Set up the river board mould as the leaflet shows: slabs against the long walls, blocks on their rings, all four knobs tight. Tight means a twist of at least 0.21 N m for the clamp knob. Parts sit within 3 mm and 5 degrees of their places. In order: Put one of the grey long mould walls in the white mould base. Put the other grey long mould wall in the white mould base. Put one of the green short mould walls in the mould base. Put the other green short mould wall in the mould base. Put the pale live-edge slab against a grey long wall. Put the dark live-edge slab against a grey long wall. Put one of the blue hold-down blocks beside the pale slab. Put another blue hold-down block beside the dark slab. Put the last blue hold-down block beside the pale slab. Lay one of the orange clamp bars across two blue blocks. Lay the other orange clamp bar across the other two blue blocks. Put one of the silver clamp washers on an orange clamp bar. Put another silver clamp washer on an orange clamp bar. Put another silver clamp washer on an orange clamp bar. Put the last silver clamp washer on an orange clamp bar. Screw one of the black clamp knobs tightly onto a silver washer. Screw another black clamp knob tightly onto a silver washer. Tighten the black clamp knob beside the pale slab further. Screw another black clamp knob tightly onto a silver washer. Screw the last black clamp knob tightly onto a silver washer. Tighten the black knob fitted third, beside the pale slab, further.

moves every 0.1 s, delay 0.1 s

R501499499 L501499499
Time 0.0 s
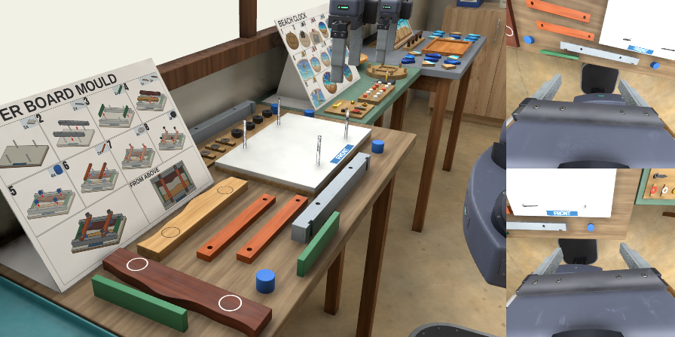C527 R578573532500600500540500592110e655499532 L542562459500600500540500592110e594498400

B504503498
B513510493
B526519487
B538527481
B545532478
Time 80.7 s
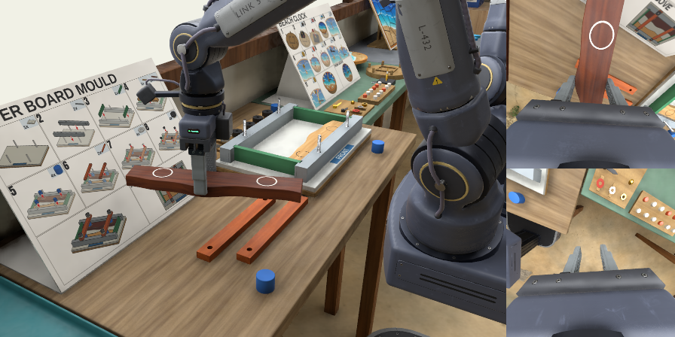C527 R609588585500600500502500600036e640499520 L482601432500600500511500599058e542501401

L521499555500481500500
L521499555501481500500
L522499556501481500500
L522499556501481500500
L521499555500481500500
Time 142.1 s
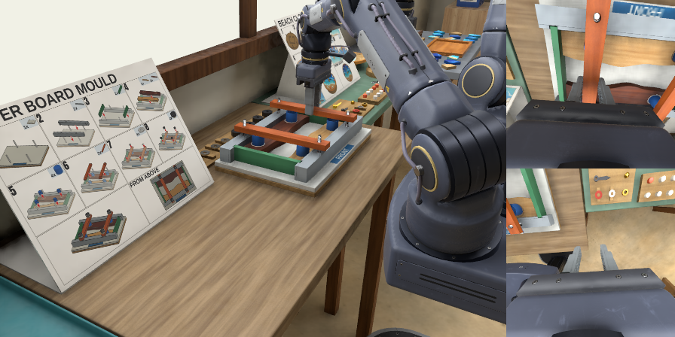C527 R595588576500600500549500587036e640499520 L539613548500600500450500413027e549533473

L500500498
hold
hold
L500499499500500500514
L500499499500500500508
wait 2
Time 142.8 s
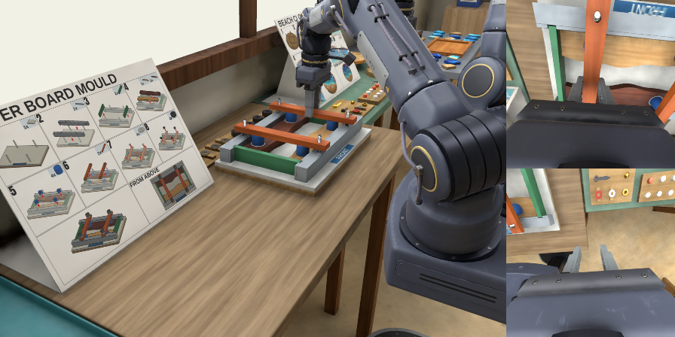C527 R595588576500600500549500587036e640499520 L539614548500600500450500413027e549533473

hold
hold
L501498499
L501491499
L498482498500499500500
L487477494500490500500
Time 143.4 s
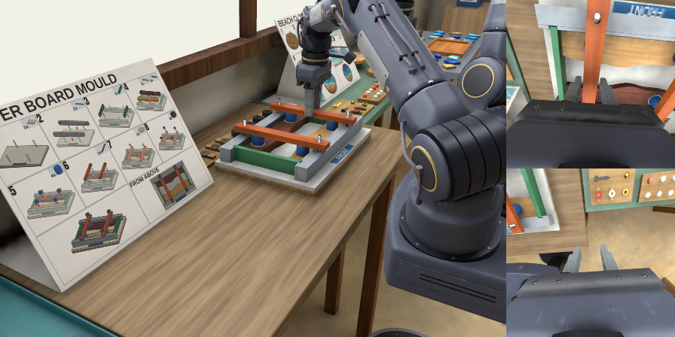C527 R595588576500600500549500587036e640499520 L539612548500600500450500413035e549533473

L473479490500480500500
L460487486500471500500
L455495485500467500500e487499494
L453498484500466500500e487502495
L453499484500466500500
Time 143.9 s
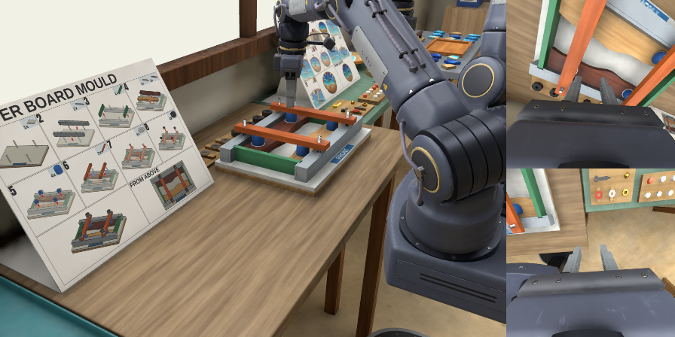C527 R595588576500600500549500587036e640499520 L525606543500600500485500401035e544530469

L453500484500466500500
L452500484500465500500
L454499484500466500500
L452499483500465501500
L453499483500465501500
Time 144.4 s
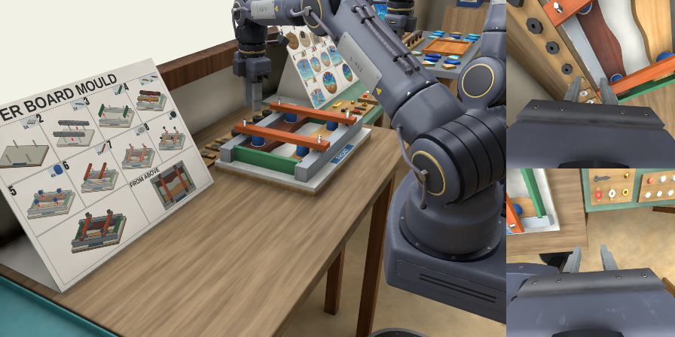C527 R595588576500600500549500587036e640499520 L498606535501600500550500413035e536534467

L454502484500466500500
L460513486500471500500
L470526489500478500500
L484533494500487500500
L493532497
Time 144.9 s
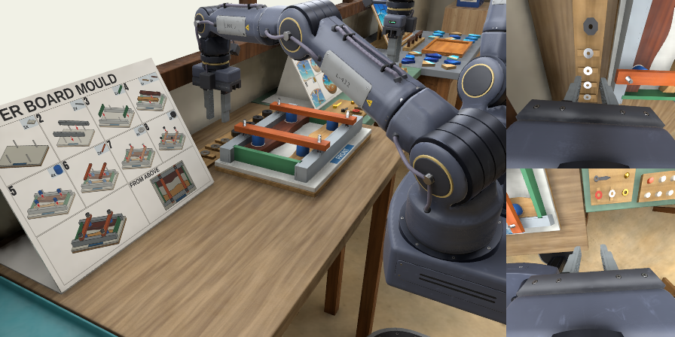C527 R595588576500600500549500587036e640499520 L478613528501600500586499449035e526545466

L500520499
L501509499
L501502499
hold
L500500498
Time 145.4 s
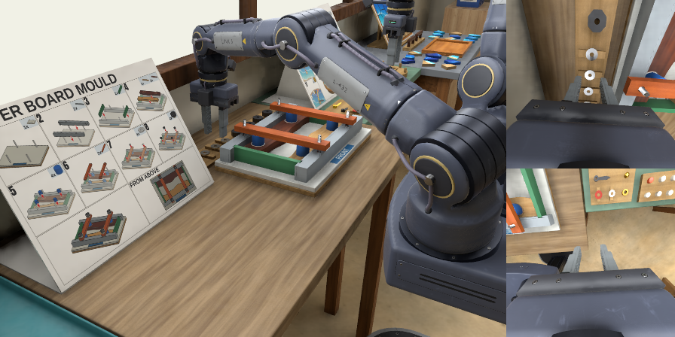C527 R595588576500600500549500587036e640499520 L477621528500600500587499450035e525549467

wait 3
L500507499
L500515499
L500521499
L500519499
L500512498
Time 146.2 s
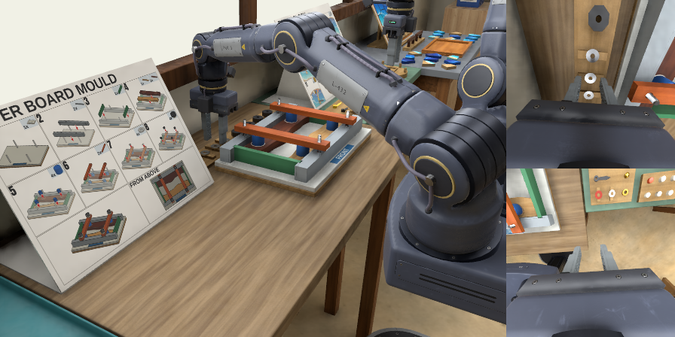C527 R595588576500600500549500587036e640499520 L477626528500600500587499450035e524551467

hold
hold
L500500498500500500465
hold
hold
hold
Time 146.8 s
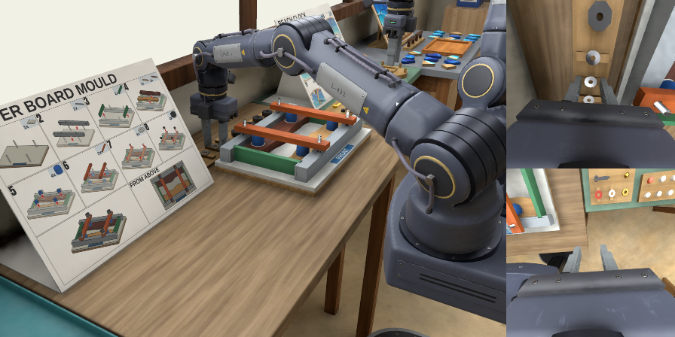C527 R595588576500600500549500587036e640499520 L477629528500600500587500450031e524552468

L501500499
hold
L501499499
L501492499
L501482499
L501465499
L503454498
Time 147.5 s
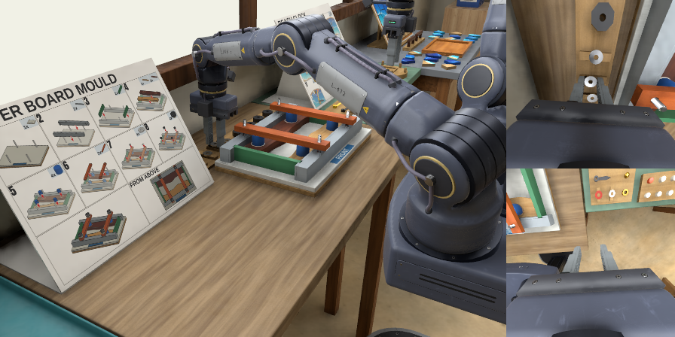C527 R595588576500600500549500587036e640499520 L477626528500600500587499450023e524551467

L511448497
L521451495
L535462491
L544476489
L540492490e524465488
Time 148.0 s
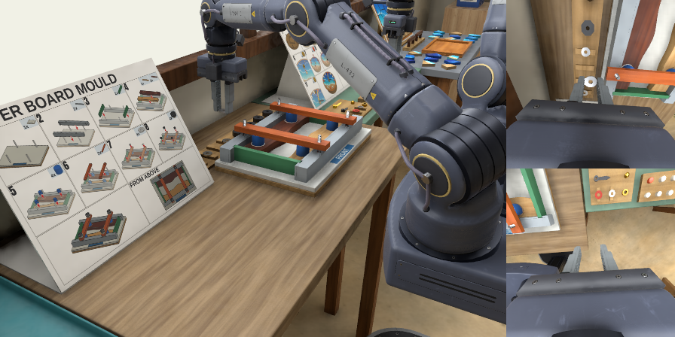C527 R595588576500600500549500587036e640499520 L485603526500600500587500450023e530535463

L530503492
L515508495
L505507497
L501505499
L501503499
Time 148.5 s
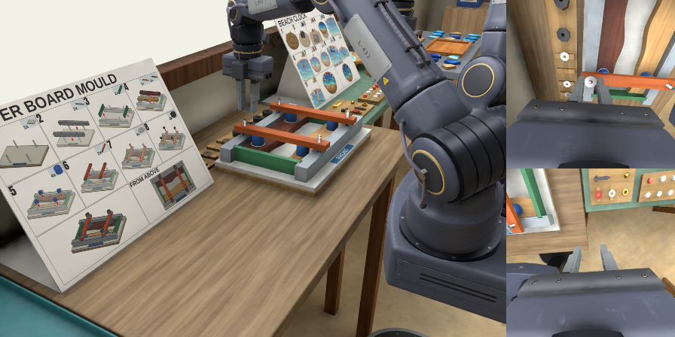C527 R595588576500600500549500587036e640499520 L498604523500600500587500450023e537524459

hold
hold
hold
L498501496
L496503494
L495504492
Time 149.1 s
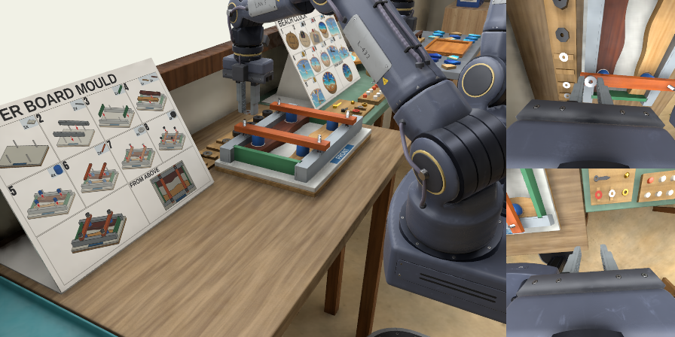C527 R595588576500600500549500587036e640499520 L498605524500600500587499450023e537524459

L496504493
L497504495
L499503497
L500503498
L501503499
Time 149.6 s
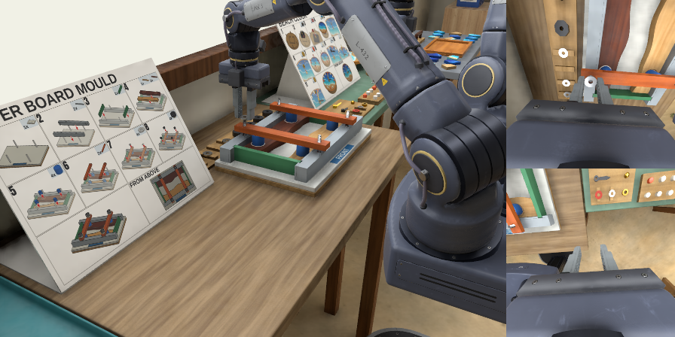C527 R595588576500600500549500587036e640499520 L496607521500600500587499450023e536524458

L501503499
L501503499
L500502499
hold
hold
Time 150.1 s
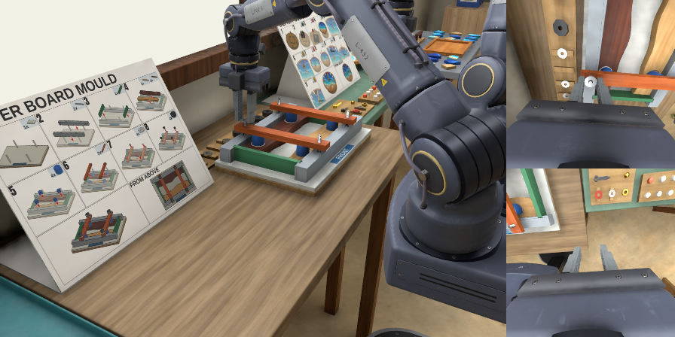C527 R595588576500600500549500587036e640499520 L496609521500600500587500450023e536525459

hold
L501501499
L501503499
L501505499
L500505499
hold
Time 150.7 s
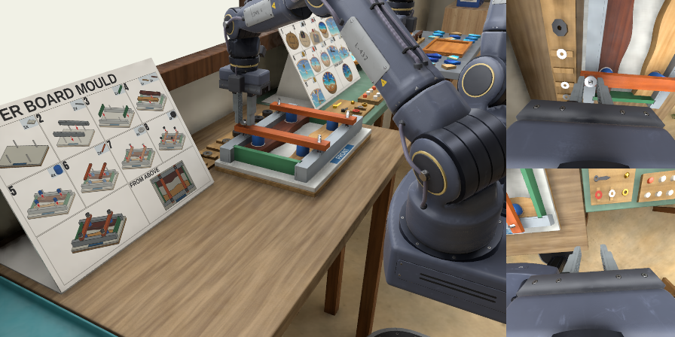C527 R595588576500600500549500587036e640499520 L496611521500600500587500450023e536525459

hold
L501499499
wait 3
L500499499500500500515
L500499499500500500508
hold
hold
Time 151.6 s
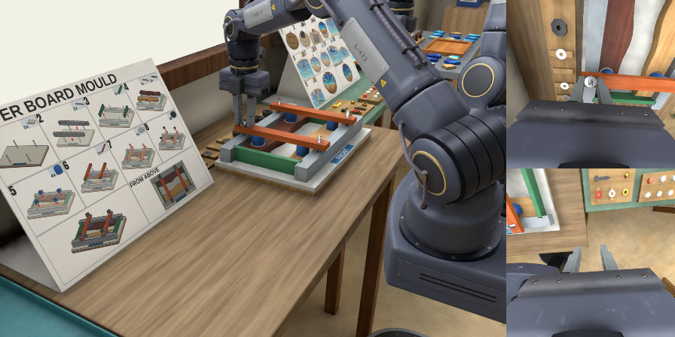C527 R595588576500600500549500587036e640499520 L496611521500600499587499450028e535526459

L500495498
L500487498501499500500
L497480498501493500504
L492478498500483500500
L486483497500474500500
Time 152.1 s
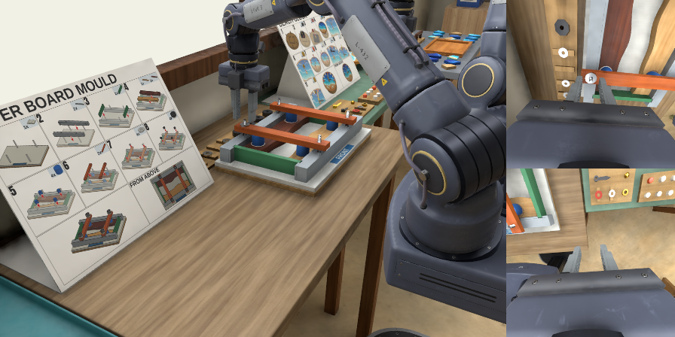C527 R595588576500600500549500587036e640499520 L495607521500600500588500453031e536524458

L483490497500468500500
L482497496500466500500
L483500497500467500500
L482500497500467500500
L483500497500467500500
